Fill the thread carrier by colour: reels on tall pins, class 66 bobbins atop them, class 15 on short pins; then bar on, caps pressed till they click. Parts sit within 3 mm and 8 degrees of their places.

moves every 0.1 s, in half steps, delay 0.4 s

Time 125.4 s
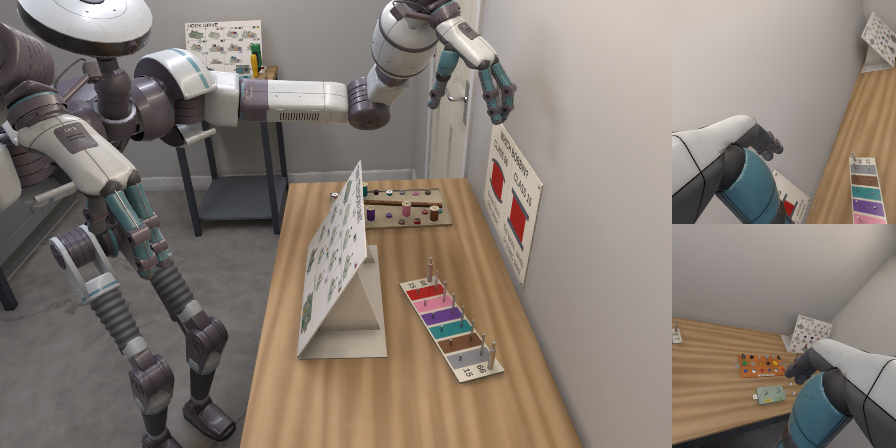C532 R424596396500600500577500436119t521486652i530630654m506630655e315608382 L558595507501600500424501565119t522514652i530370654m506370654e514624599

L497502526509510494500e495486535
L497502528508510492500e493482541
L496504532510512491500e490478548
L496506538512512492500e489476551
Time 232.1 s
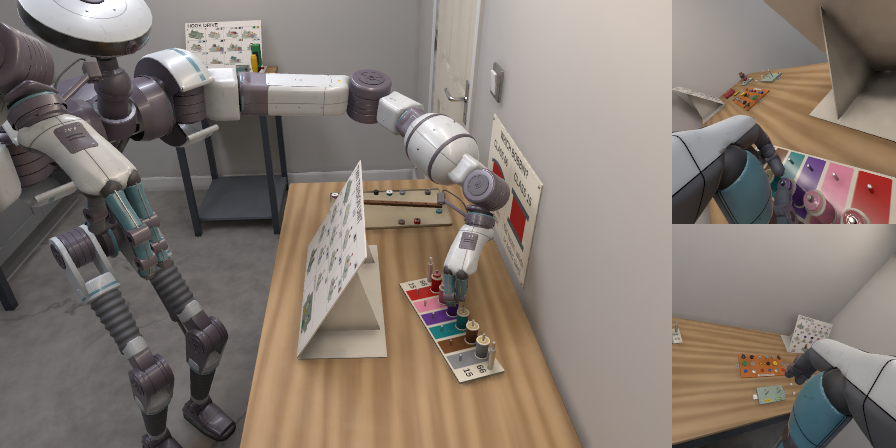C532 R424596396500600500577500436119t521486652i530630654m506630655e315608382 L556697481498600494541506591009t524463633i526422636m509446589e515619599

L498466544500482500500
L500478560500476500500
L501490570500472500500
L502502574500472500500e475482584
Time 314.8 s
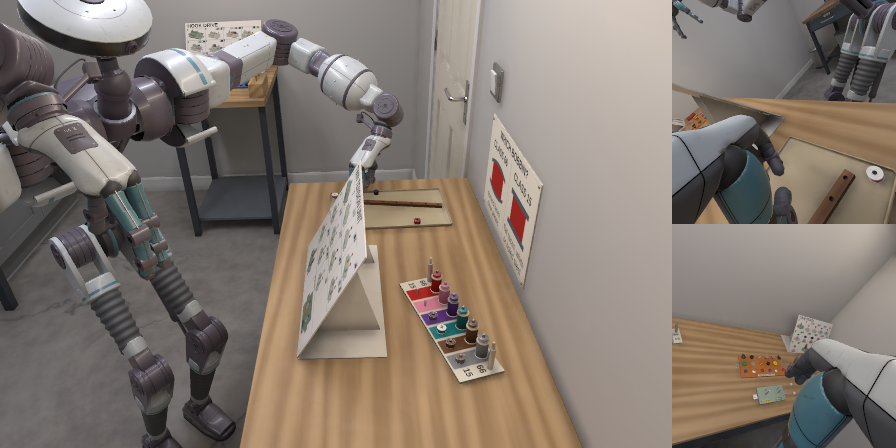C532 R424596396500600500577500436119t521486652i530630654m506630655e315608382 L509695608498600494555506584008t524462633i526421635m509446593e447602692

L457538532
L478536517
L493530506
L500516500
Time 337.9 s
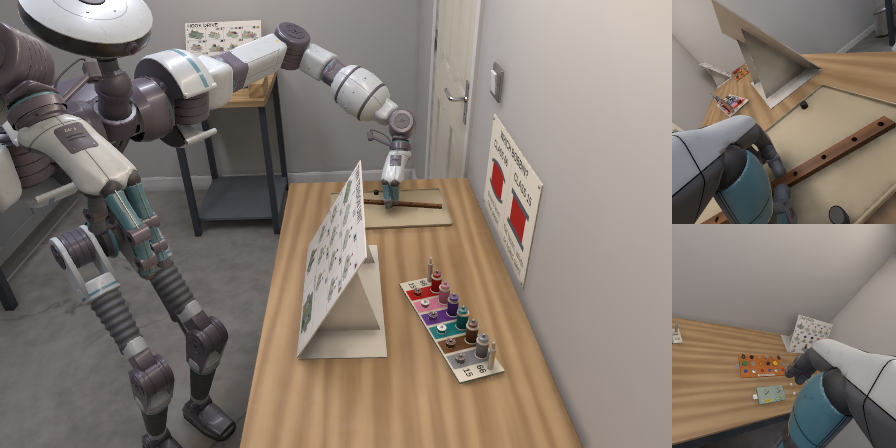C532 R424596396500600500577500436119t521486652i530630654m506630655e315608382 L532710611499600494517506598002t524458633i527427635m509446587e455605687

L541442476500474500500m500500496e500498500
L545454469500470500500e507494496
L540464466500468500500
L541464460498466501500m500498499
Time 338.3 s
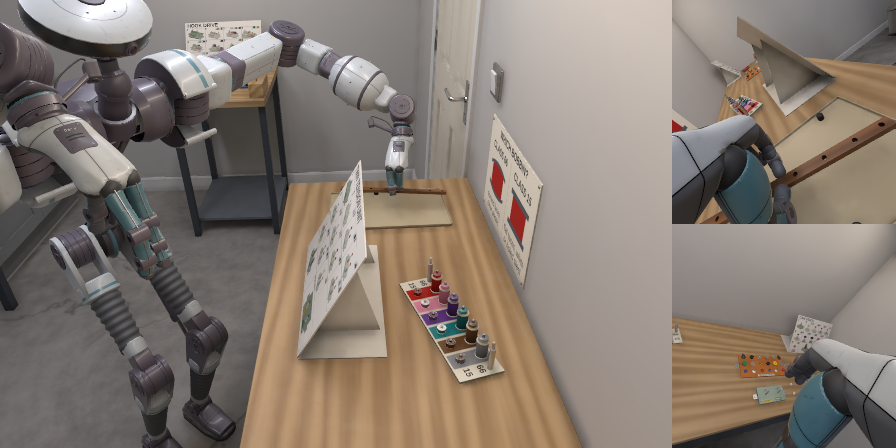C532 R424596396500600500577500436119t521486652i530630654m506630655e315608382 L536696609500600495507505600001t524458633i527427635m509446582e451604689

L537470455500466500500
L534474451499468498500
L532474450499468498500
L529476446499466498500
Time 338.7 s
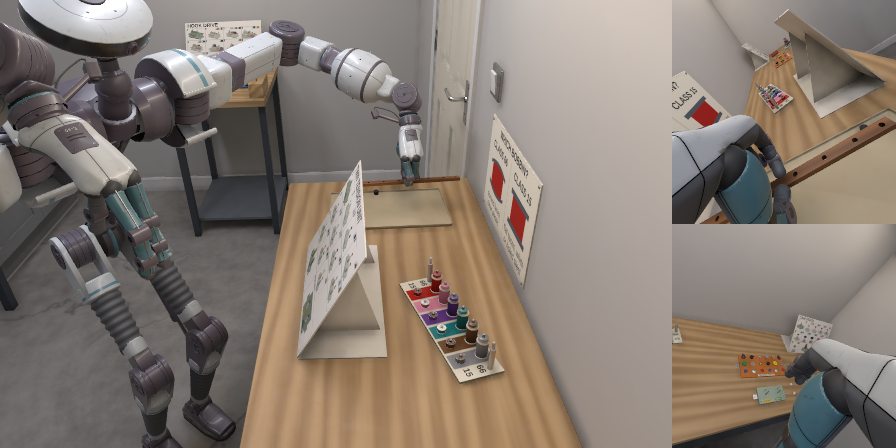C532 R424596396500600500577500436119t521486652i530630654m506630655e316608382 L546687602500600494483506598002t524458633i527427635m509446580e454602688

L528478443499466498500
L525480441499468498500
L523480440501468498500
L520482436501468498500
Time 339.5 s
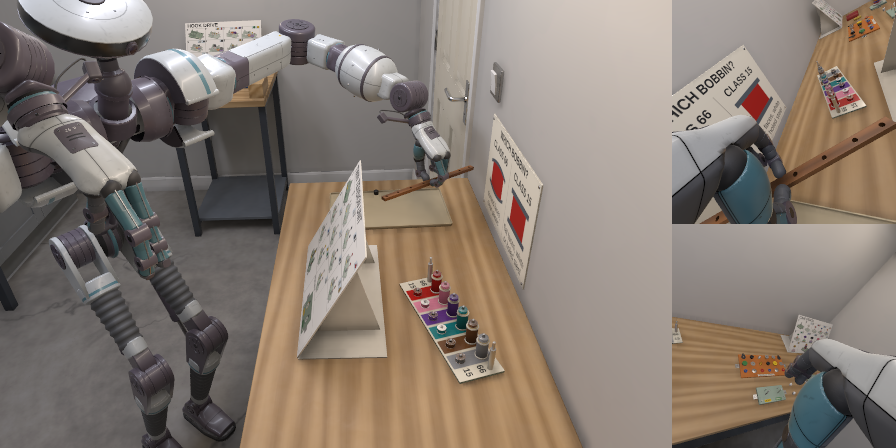C532 R424596396500600500577500436119t521486652i530630654m506630655e315608382 L558677578503600496438505578002t524458633i527427635m509444579e464601681

L512486428501470498500
L509486427501470498500
L507488426502470499500
L506488424502470499500
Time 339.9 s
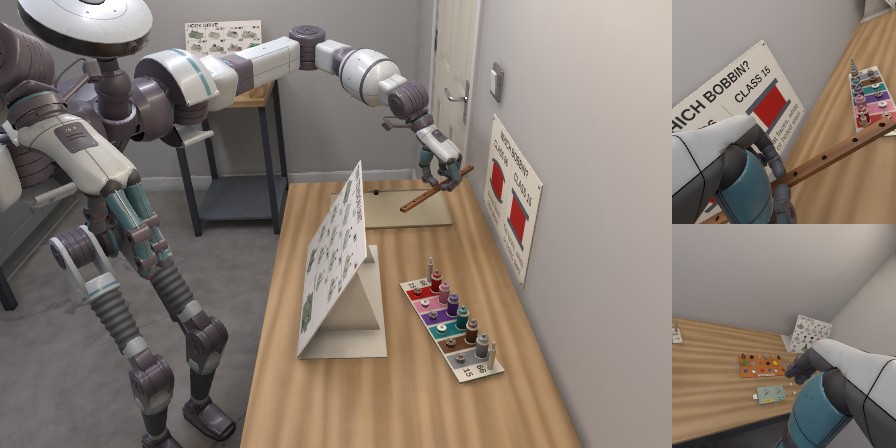C532 R424596396500600500577500436119t521486652i530630654m506630655e316608382 L561673565504600496423505563002t524458633i527427635m509444579e471604677

L506490422502470499500e561520434
L503492420502472499500e560520425
L503488418501472498500e560524417
L498494418502472499500e559526411
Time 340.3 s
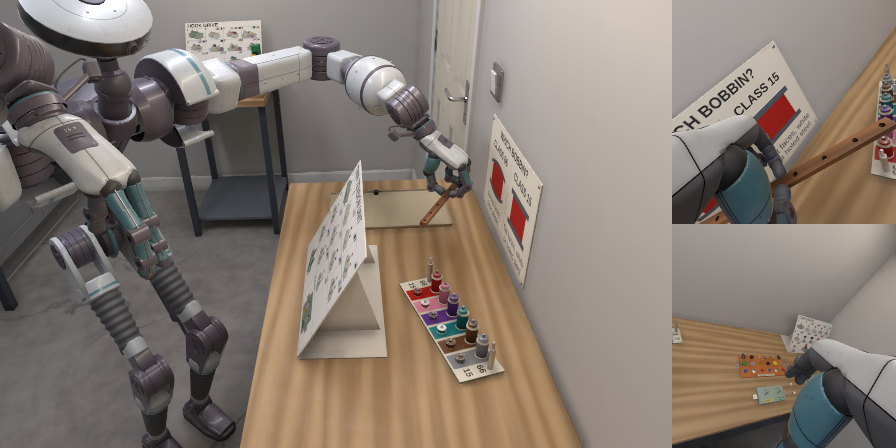C532 R424596396500600500577500436119t521486652i530630654m506630655e316608382 L564670547505600497409505541002t524458633i527427635m509444579e485612663

L496492418502472499500e554522411
L494494417504472499500e554520400
L494494417504474499500
L493496415502474499500
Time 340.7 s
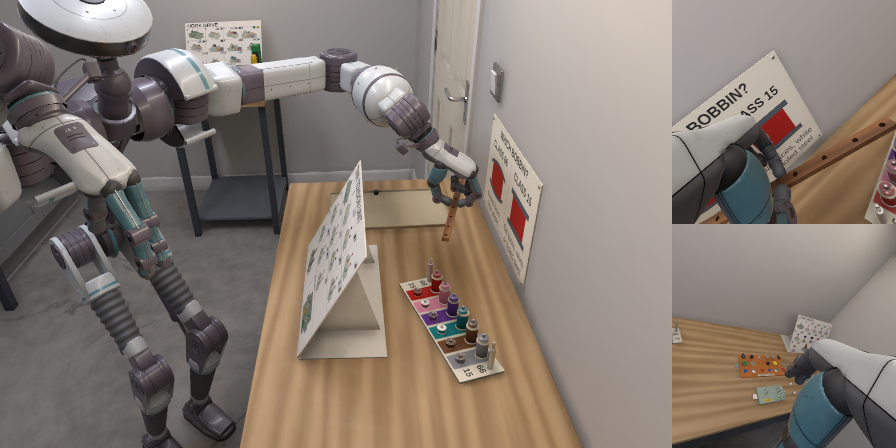C532 R424596396500600500577500436119t521486652i530630654m506630655e315608382 L564667529505600498402505521002t524458633i527427635m509444579e498616647

L491496413502474499500
L488498412502476499500
L488500412502476499500e529508386
L487504414502476499500e523506388
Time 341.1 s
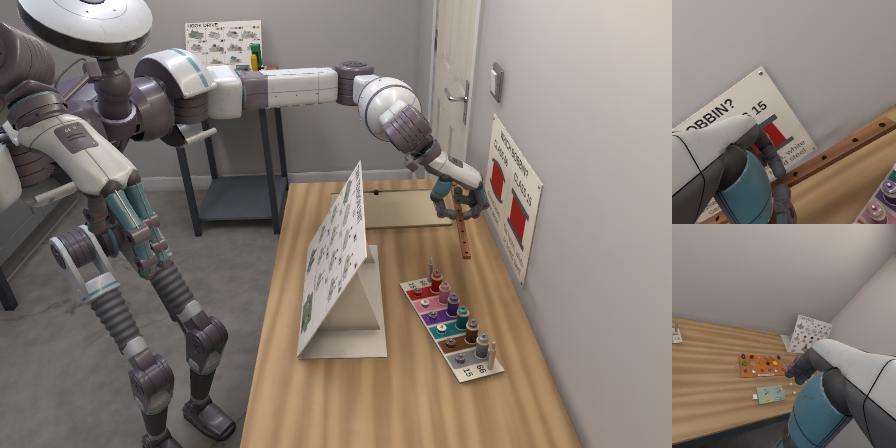C532 R424596396500600500577500436119t521486652i530630654m506630655e315608382 L563666514505600500400505503002t524458633i527427635m509444579e506620631

L486506417502478499500e516508392
L486510427502482499500
L488514439502486499500
L491520461502492499500
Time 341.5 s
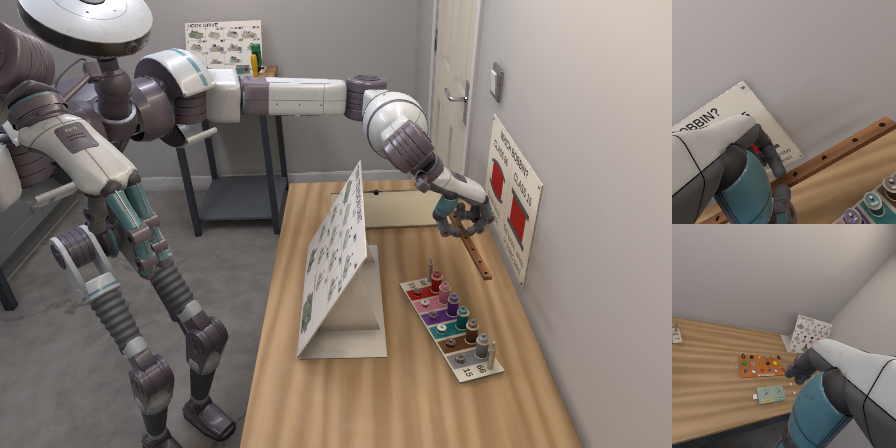C532 R424596396500600500577500436119t521486652i530630654m506630655e315608382 L561665495505600501401505484002t524458633i527427635m509444579e513623607

L494520479500496500500
L498512492500498500500
hold
hold
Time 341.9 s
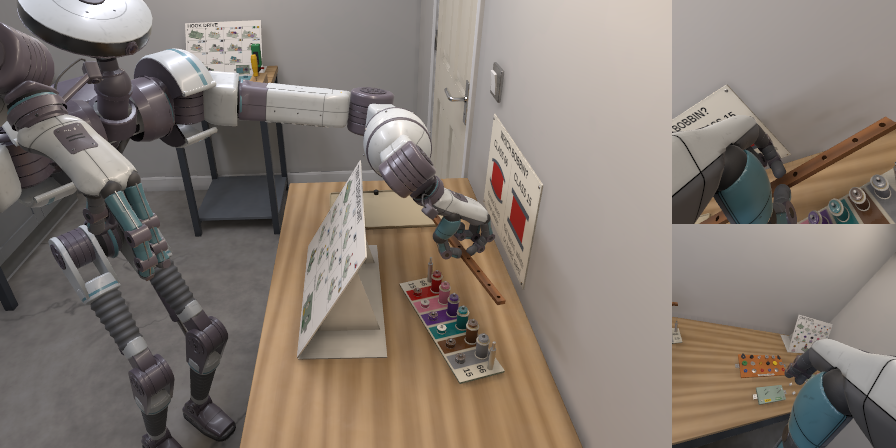C532 R424596396500600500577500436119t521486652i530630654m506630655e315608382 L558668480505600502404505471002t524458633i527427635m509444579e515625587

L498500501
Le501492504
Le504474505
Le505456505
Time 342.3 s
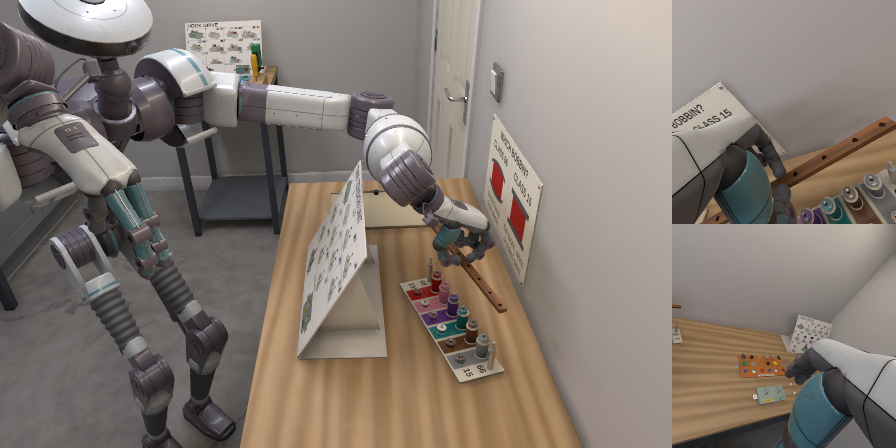C532 R424596396500600500577500436119t521486652i530630654m506630655e315608382 L557670478505600503405505470002t524458633i527427635m509444579e515627583

Le505448505
Le504446501
Le504446499
Le502446499
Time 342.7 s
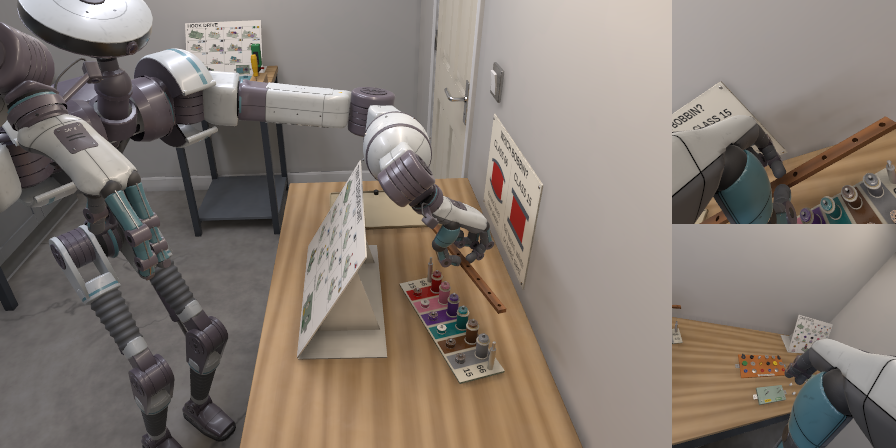C532 R424596396500600500577500436119t521486652i530630654m506630655e315608382 L557670478505600503405506470002t524458633i527427635m509444579e516622584

L500500500e501448496
Le499444496
Le498446494
Le497448490
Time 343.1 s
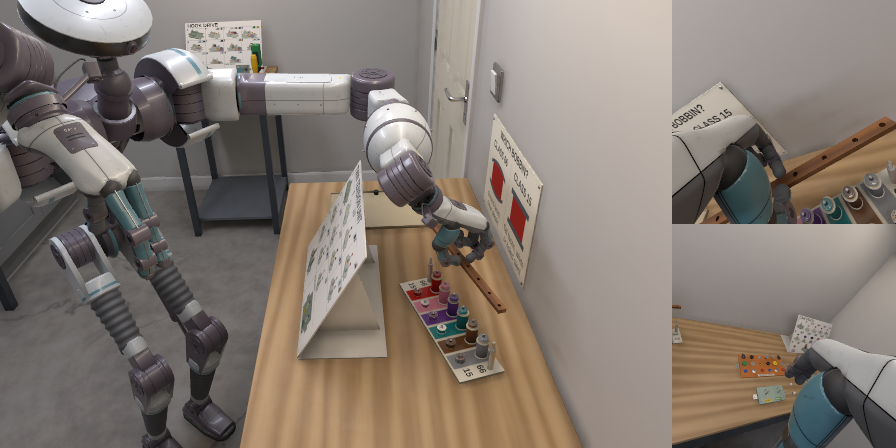C532 R424596396500600500577500436119t521486652i530630654m506630655e315608382 L557670478505600503405506470002t524458633i527427635m509444579e517610584

Le495446491
L499496498e494442487
Re500502500 Le492448486
hold
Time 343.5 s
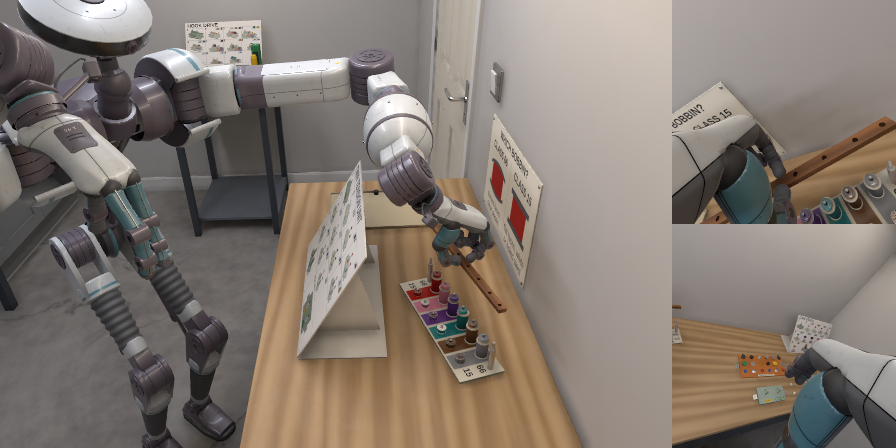C532 R424596396500600500577500436119t521486652i530630654m506630655e315608382 L557670478505600503405506470002t524458633i527427635m509444579e516598582

hold
hold
hold
hold
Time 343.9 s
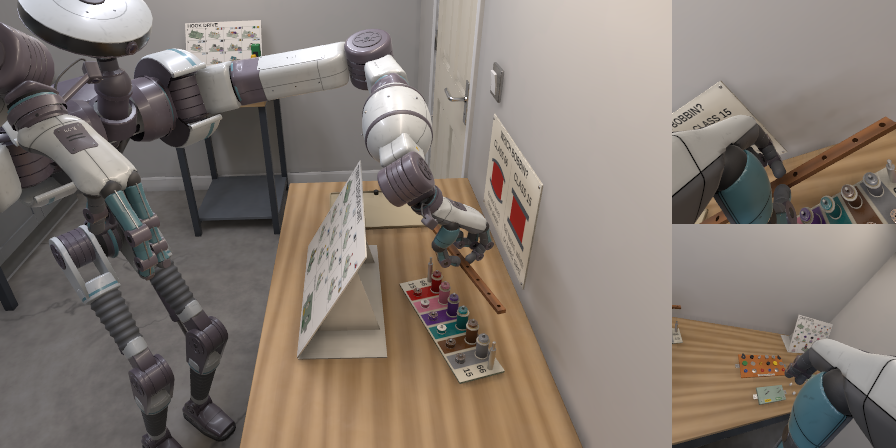C532 R424596396501600500577500436119t521486652i530630654m506630655e315608382 L557670478505600503405506470002t524458633i527427635m509444579e515588580

L500518500e500502494
L500542500e502512491
L500566500498498501500e504530491
L500578500e505536486
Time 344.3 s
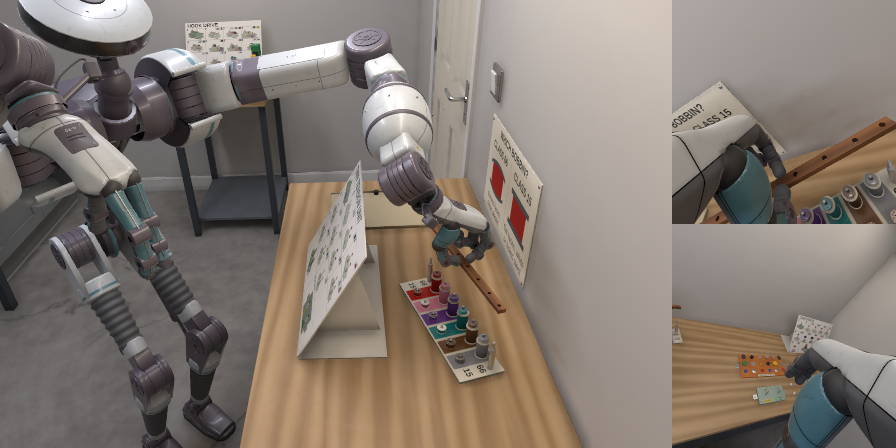C532 R424596396500600500577500436119t521486652i530630654m506630655e315608382 L557670478505600503405506470002t524458633i527427635m509444579e515589580

L502568499
L500550500
L501526502
hold
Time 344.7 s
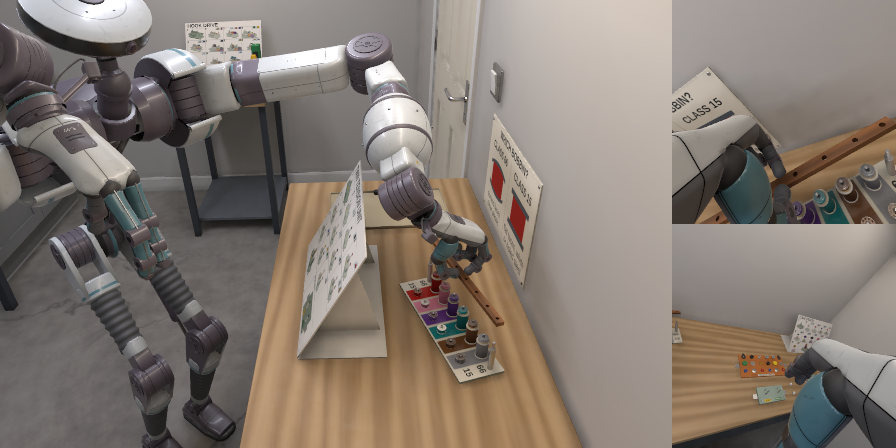C532 R424596396500600500577500436119t521486652i530630654m506630655e315608382 L557683478505600502405505469002t524458633i527427635m509444579e516594578

L500498500
hold
L500500500
L500504500t502495498m500500499
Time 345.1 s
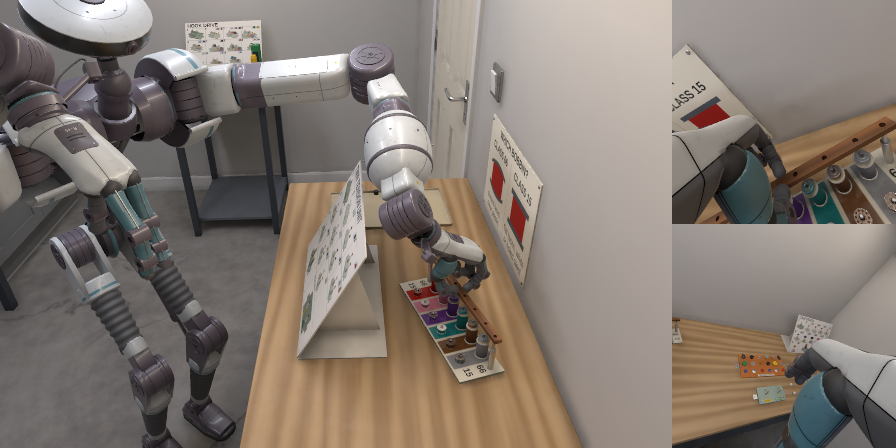C532 R424596396500600500577500436119t521486652i530630654m506630655e316608382 L557690478505600502405505469002t524458633i527427635m509444579e516597577

L500510500
L500512500
L500510500
L498510501
L498512501
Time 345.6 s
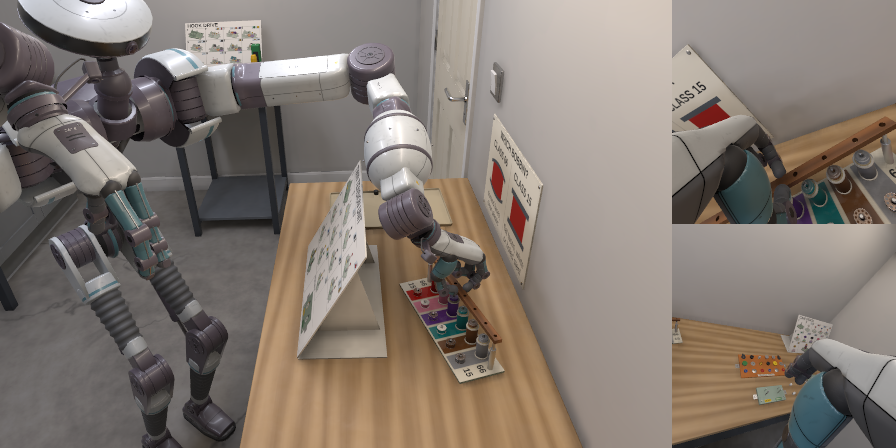C532 R424596396500600500577500436119t521486652i530630654m506630655e316608382 L557690478505600502405505469003t525459633i527427635m509444579e516598577

L500500500
hold
hold
hold
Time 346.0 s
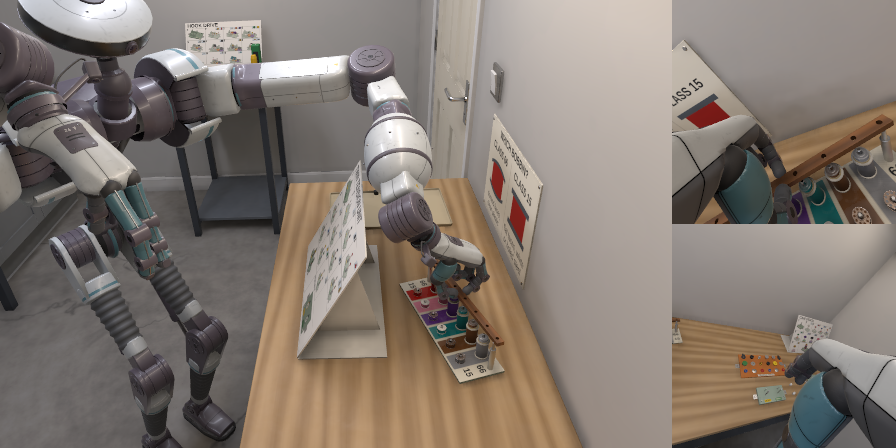C532 R424596396500600500577500436119t521486652i530630654m506630655e316608382 L557692478505600502405505469002t525458633i527427635m509444578e516599576

hold
hold
L500496500
L500492500
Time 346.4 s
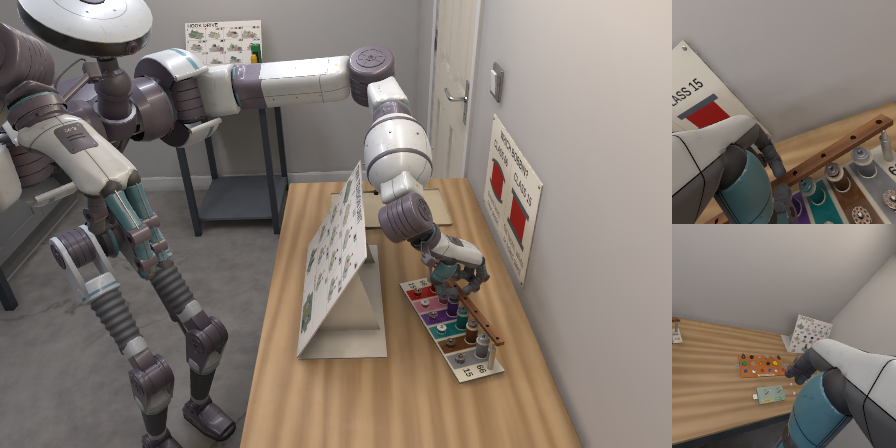C532 R424596396500600500577500436119t521486652i530630654m506630655e316608382 L557692478505600502405505469002t525458633i527427635m509444578e516599577

hold
hold
hold
L500498500499504504500
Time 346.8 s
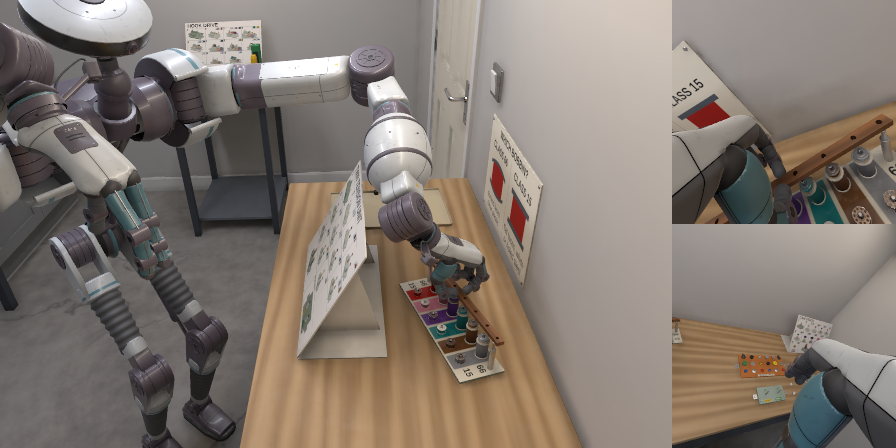C532 R424596396500600500577500436119t521486652i530630654m506630655e316608382 L557691478505600502405505469002t525458633i527427635m509444578e516598577

L498496501497508505500
L501498502
hold
L500502500501500502500
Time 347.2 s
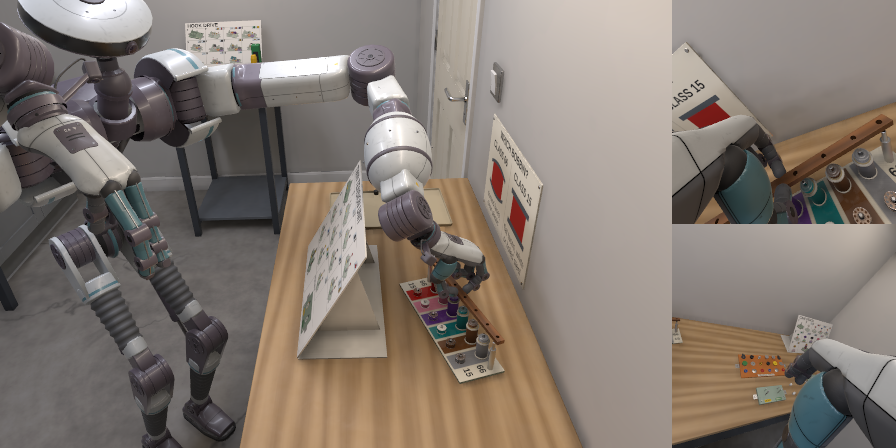C532 R424596396500600500577500436119t521486652i530630654m506630655e315608382 L557691478503600502405504470002t525458633i527427635m509444578e516598577

hold
hold
hold
hold
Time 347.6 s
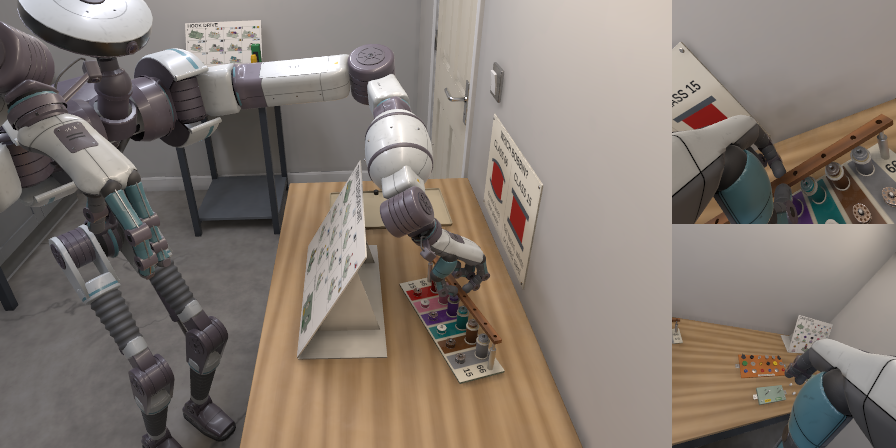C532 R424596396500600500577500436119t521486652i530630654m506630655e315608382 L557690478502600501404503473002t525458633i527427635m509444578e516598579

L500502500
hold
L499506498
L500510500
L500512500
L500512500
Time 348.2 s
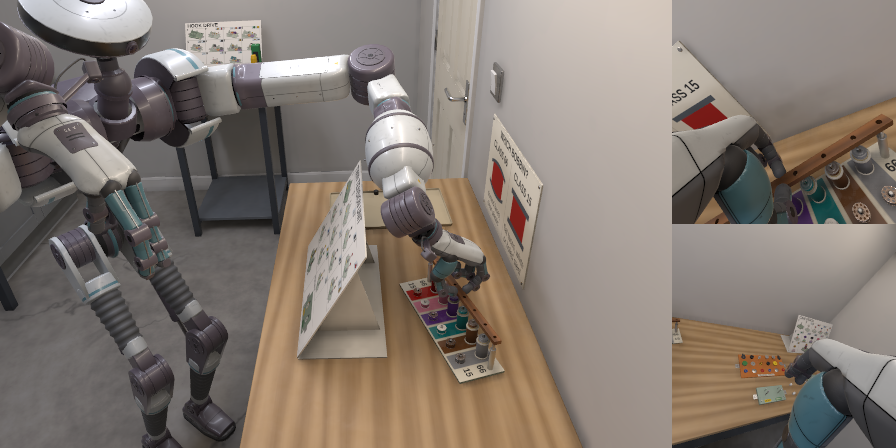C532 R424596396500600500577500436119t521486652i530630654m506630655e315608382 L557691478502600501404502473002t525458633i527427635m509444578e516599579

L500510500
L500510500
L500510500
L498512501
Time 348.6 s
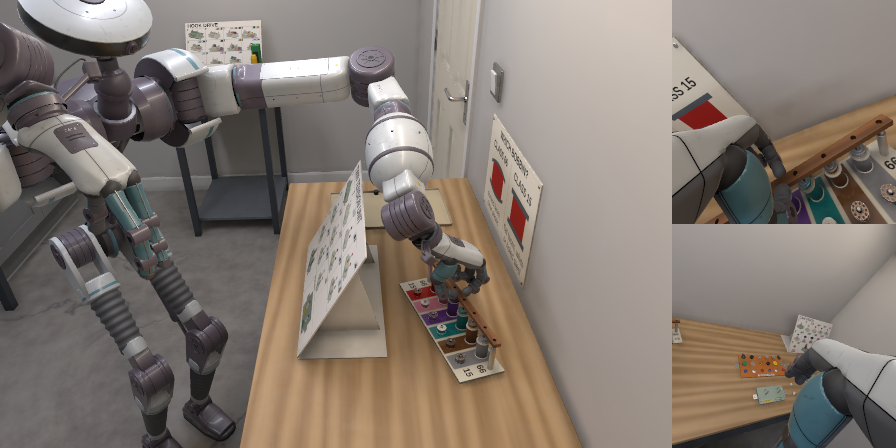C532 R424596396500600500577500436119t521486652i530630654m506630655e316608382 L557693478502600501404502473002t525458633i527427635m509444578e516600578

L498510501
hold
hold
L500500500
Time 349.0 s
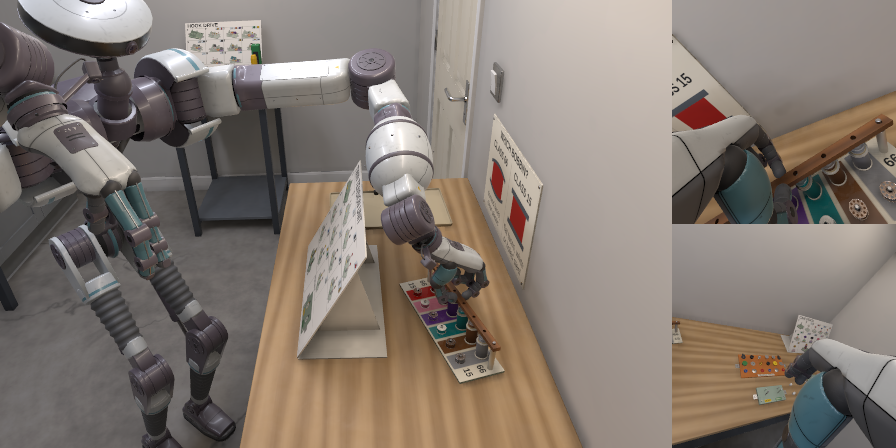C532 R424596396500600500577500436119t521486652i530630654m506630655e316608382 L557696478502600501404502473002t525458633i527427635m509444578e516601578

hold
Lt500497499i500503498
Lt500499500i500501500
Lt500501500i500499500
hold
Lt500501500i500499500
Lt500501500i500499500
Lt500502500i500498500
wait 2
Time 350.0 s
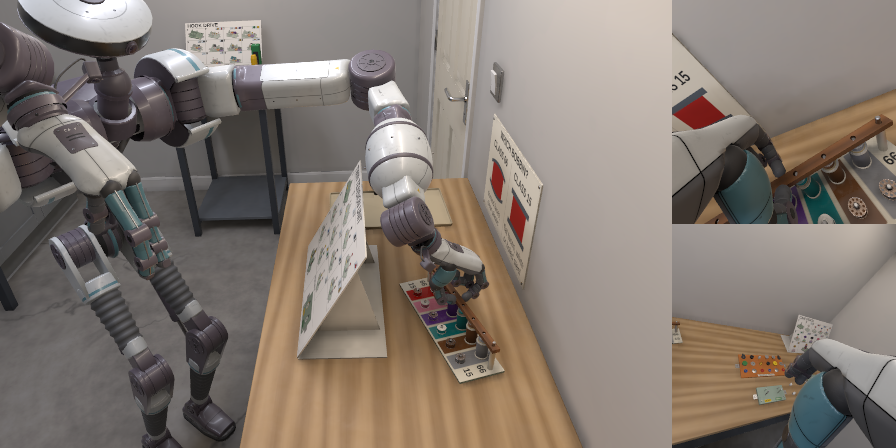C532 R424596396500600500577500436119t521486652i530630654m506630655e315608382 L557696478502600501404502473006t525461633i527424636m509444578e516602578

Lt499500500i500499500m500501506
L500492500i499499500m500502509e499490498
L501476502m500501511e499482504
L508464514500504500500m500500508e499480521
L519464540500512500500m500499505e499482556
L526474565500518500500m500500503e496482584
L528484581500520500500
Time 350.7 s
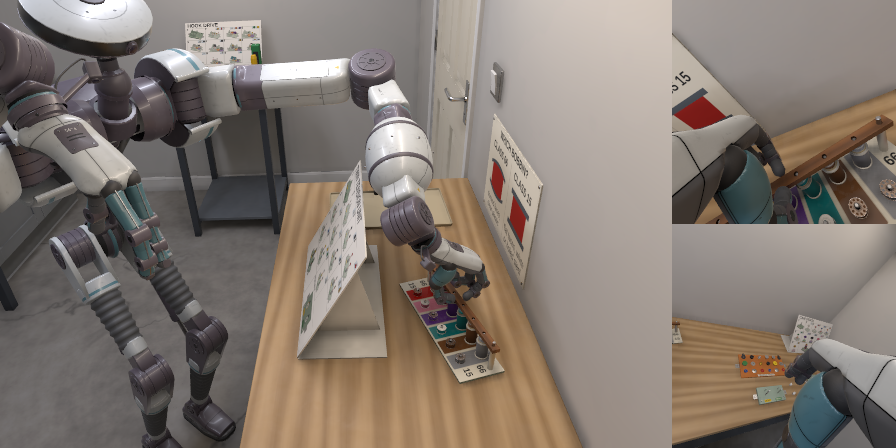C532 R424596396500600500577500436119t521486652i530630654m506630655e316608382 L557694478502600501404502473007t524461633i526423636m509446587e516600578

L524498589500522500500
L520502588498524501500
L517504586498524499500e478504608
L514506588499522498500e473502605
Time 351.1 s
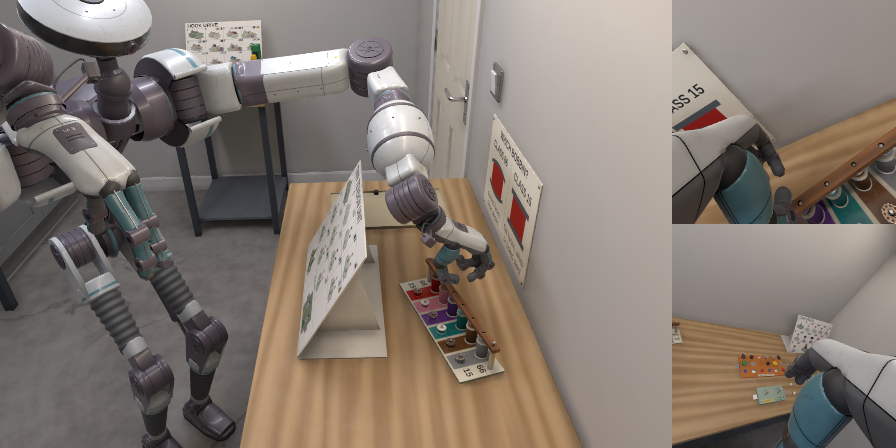C532 R424596396501600500577500436119t521486652i530630654m506630655e315608382 L562688491502600501401503484007t524461633i526423636m509446592e515596594

L508506589500522500500e468508604
L504508590500524500500e463514601
L501508589498524501500
L500506589498522501500
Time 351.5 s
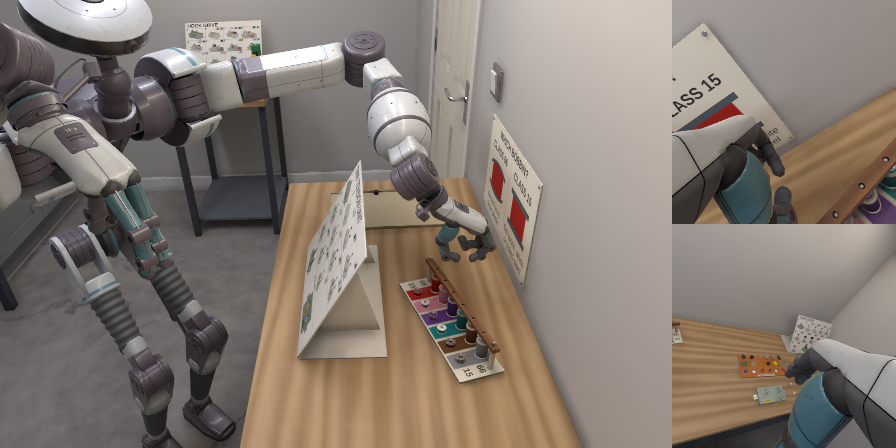C532 R424596396501600500577500436119t521486652i530630654m506630655e315608382 L566689507503600500400503500007t524461633i526423636m509446592e512597612

L496508590500522500500
L493506587498524501500
L488508586498524501500
L485508589498522501500
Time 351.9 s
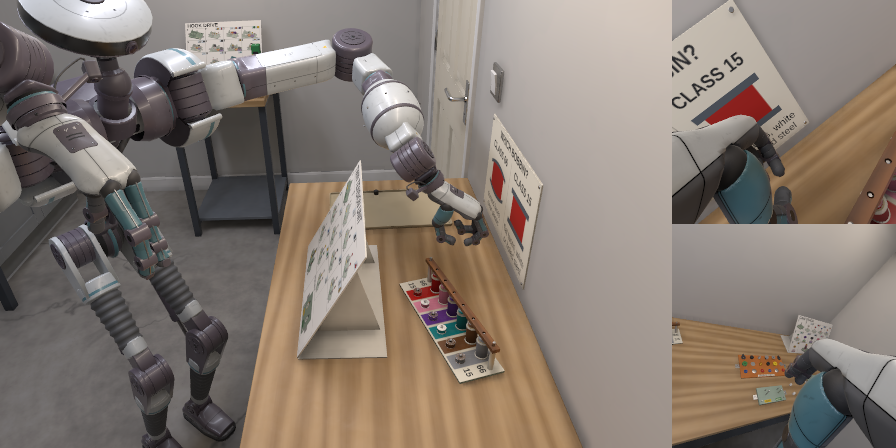C532 R424596396501600500577500436119t521486652i530630654m506630655e315608382 L567691530504600500402504520007t524461633i526423636m509446592e502601640

L483508590500522500500
L481508588500522500500
L476506587498524501500
L474506586498524501500e417534568
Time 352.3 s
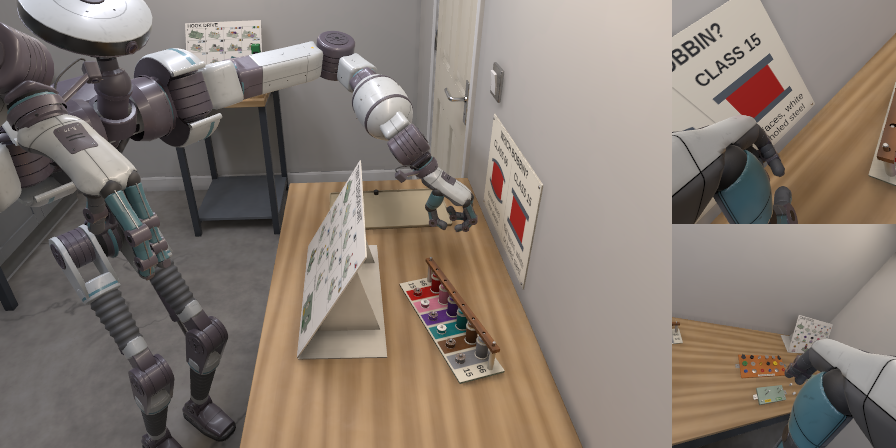C532 R424596396501600500577500436119t521486652i530630654m506630655e315608382 L564692549504600499407504537007t524461633i526423636m509446592e488607660

L471506585498522501500
L469506583498522501500
L465506586501522502500
L463506585501522502500e421522544
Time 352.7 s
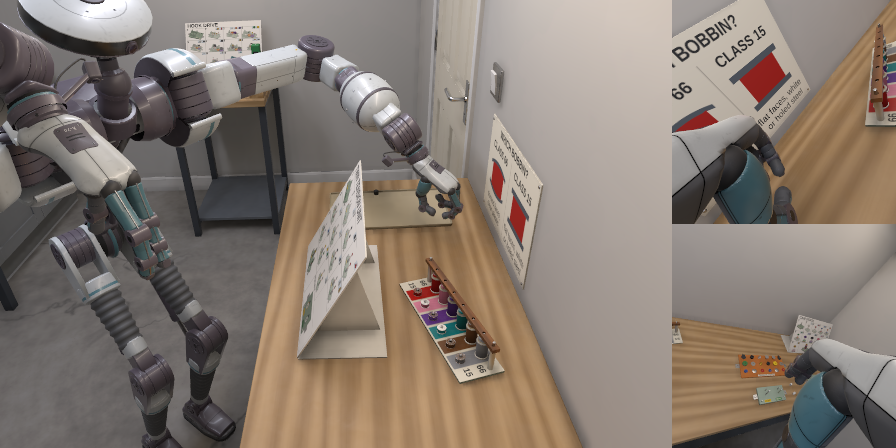C532 R424596396501600500577500436119t521486652i530630654m506630655e315608382 L560694566504600498414505551007t524461633i526423636m509446592e476611672

L461506583500522500500e418526541
L458506582498520501500e419520537
L456506582499520502500e422518532
L454506581501520502500e424518527
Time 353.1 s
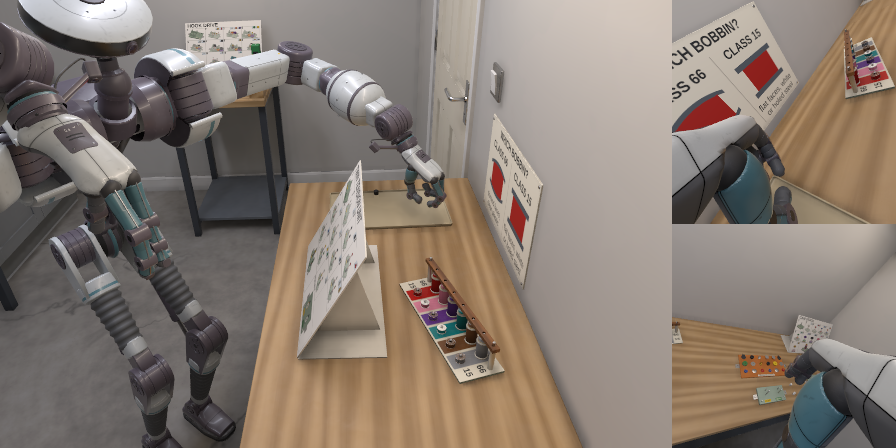C532 R424596396501600500577500436119t521486652i530630654m506630655e315608382 L552695587504600497426505567007t524461633i526423636m509446592e454619688

L449508580501520502500e421522524
L447508579499520502500e422524519
L446510577499520502500e426522516
L443514574501520502500e432524510
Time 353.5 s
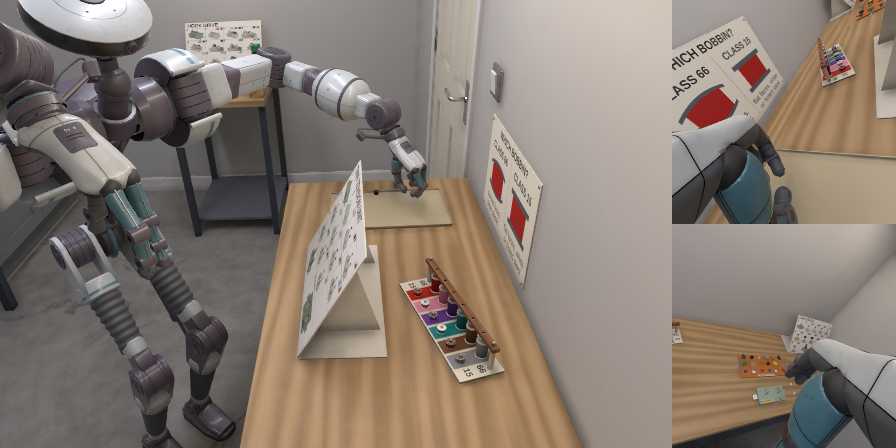C532 R424596396500600500577500436119t521486652i530630654m506630655e316608382 L542696605505600496437506577007t524461633i526423636m509446592e436624695

L445520565501518504500e438518509
L454526552501512504500e452514505
L468532536501508504500
L486530516501504502500
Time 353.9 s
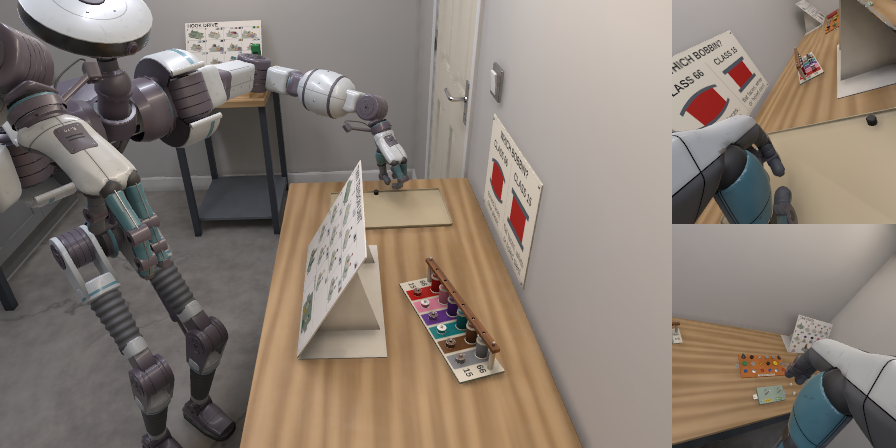C532 R424596396500600500577500436119t521486652i530630654m506630655e316608382 L531699621505600495449507586007t524461633i526423636m509446592e418630699

L495528505
L500522500
L500516500
L500512500
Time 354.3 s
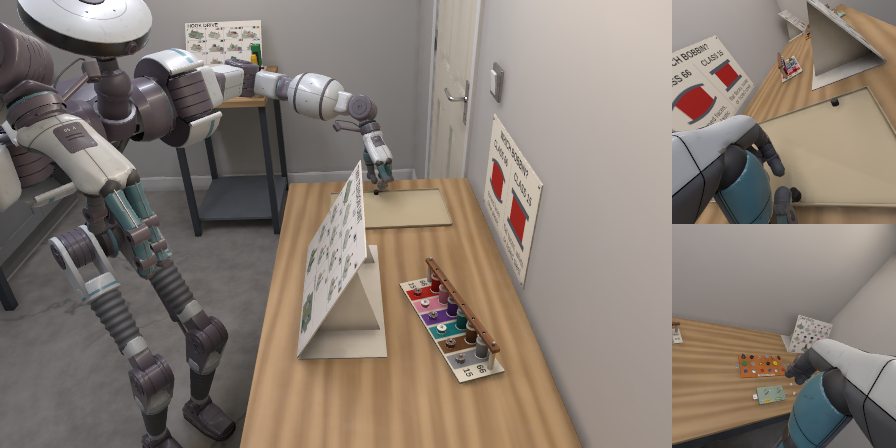C532 R424596396501600500577500436119t521486652i530630654m506630655e316608382 L524704629503600494455507589007t524461633i526423636m509446592e411632699

L500508500
hold
hold
hold
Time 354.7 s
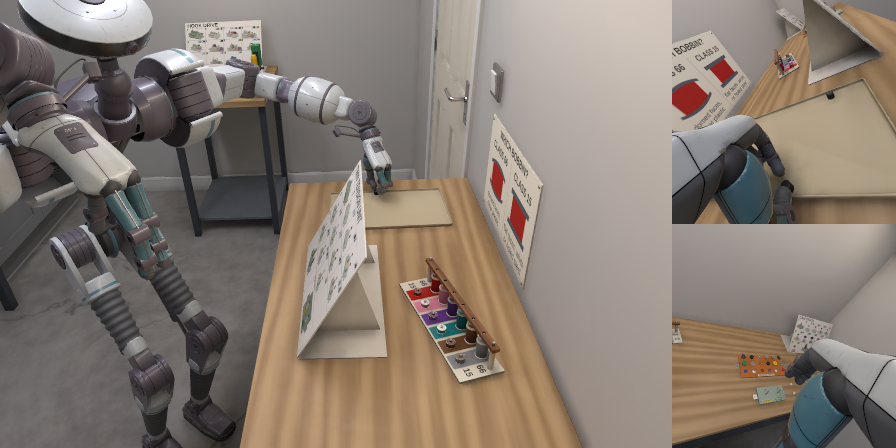C532 R424596396500600500577500436119t521486652i530630654m506630655e316608382 L523708629503600495455506589007t524461633i526423636m509446592e411633699

Lt500497500i501504499
Lt500495501i501505500
L501500502t500495500i501505500
Li500505500
Lt500501500i500501500
Lt500500499i500502499m500500499
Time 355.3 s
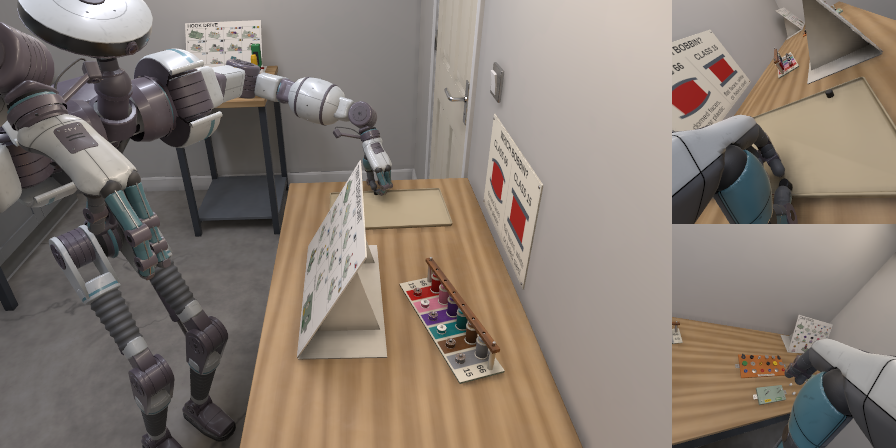C532 R424596396500600500577500436119t521486652i530630654m506630655e316608382 L523709629503600495455506589003t524459633i527426635m509446592e412633699

Lt501498498i501503498m500500496
hold
L502492499t501496499i501504499m500500496
L501478498t500495499m500500496
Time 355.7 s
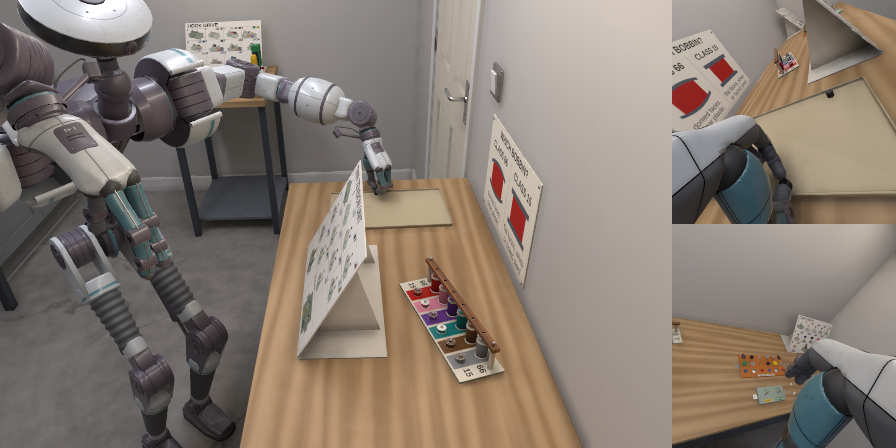C532 R424596396500600500577500436119t521486652i530630654m506630655e316608382 L523709630503600495455506589000t524458634i527428636m509446592e412633699

L504464484500502500500i500504498m500500496e506494500
L511458458500504500500t500495498i500505498m500500496e526494497
L520462430500506500500e548488495
L524472415500508500500m500500496e564480493
